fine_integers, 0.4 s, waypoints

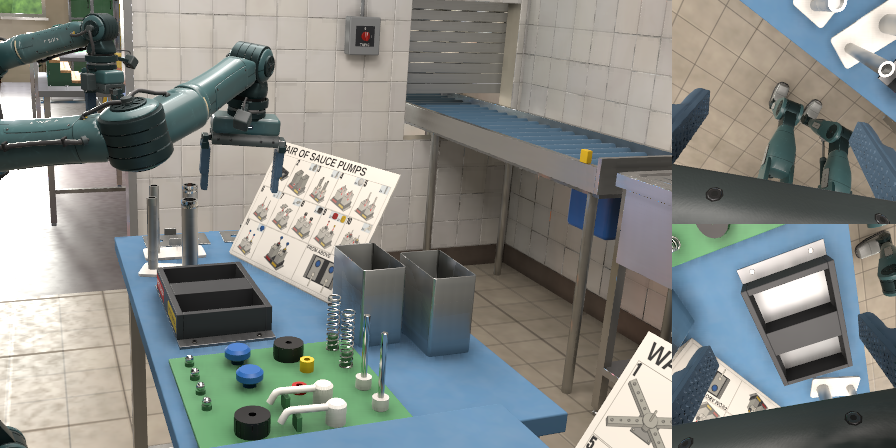R 512 -224 299, -4 11 -99, -97 22 7, 110. L 401 324 316, 1 -1 -100, 27 -96 1, 110. Base. Camera 32 -1482 623, 45 85 -28, 89 -46 4
51174,-22409,29862,-19348,24198,1794,11000,40081,32426,31637,31024,4261,215,11000,0,0,0

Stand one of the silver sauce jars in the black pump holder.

52326,-22362,31704,-18152,25605,34,11000,40072,32413,31652,31022,4258,216,11000,0,-1,0
